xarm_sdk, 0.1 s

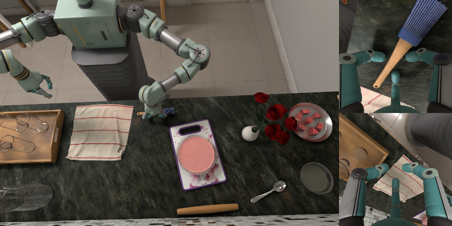R 370 -227 1109, 0 0 -100, -17 99 0, 34, tips 0 -25 147, 21 12 146, -22 13 147. L 430 276 910, 0 0 -100, 47 88 0, 45, tips 0 31 133, 27 -15 133, -27 -15 133. Base. Camera 806 382 1899, -36 -3 -93, 3 100 -4
right.set_servo_cartesian([369.6, -227.2, 1109.4, -179.9, 0.2, -170.1])
right.set_gripper_position(200)
right.move_thumb(0.0, -24.5, 146.6)
right.move_index(21.4, 12.3, 146.5)
right.move_middle(-21.6, 12.7, 146.8)
left.set_servo_cartesian([429.8, 275.9, 910.4, 179.9, 0.0, 152.2])
left.set_gripper_position(271)
left.move_thumb(0.0, 30.7, 132.8)
left.move_index(26.5, -15.2, 132.6)
left.move_middle(-26.7, -15.3, 132.9)
base.move(0.0, 0.0, 0.0)

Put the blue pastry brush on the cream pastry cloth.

right.set_servo_cartesian([369.6, -227.1, 1109.4, -179.9, 0.2, -170.1])
right.set_gripper_position(199)
right.move_thumb(0.0, -25.0, 146.6)
right.move_index(21.4, 12.1, 146.5)
right.move_middle(-21.4, 12.2, 146.8)
left.set_servo_cartesian([430.4, 274.7, 909.0, 179.9, 0.0, 152.2])
left.set_gripper_position(274)
left.move_thumb(0.0, 31.4, 133.2)
left.move_index(26.3, -15.7, 132.1)
left.move_middle(-26.7, -15.6, 132.5)
base.move(0.0, 0.1, 0.0)
